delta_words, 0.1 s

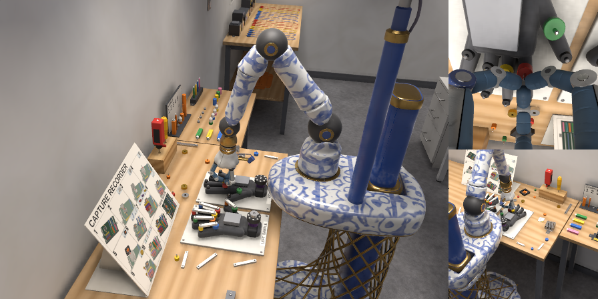R 27 944 1257, -4 100 5, -55 2 -83, 6, tips 0 -11 130, 10 6 130, -10 6 131. Base. Camera 1013, 1 54 84, 100 -3 0

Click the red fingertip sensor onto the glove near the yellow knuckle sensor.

R left 19 up 15 near 1 ccw 2 open 5t500497502i502501501m498501500 B500500500
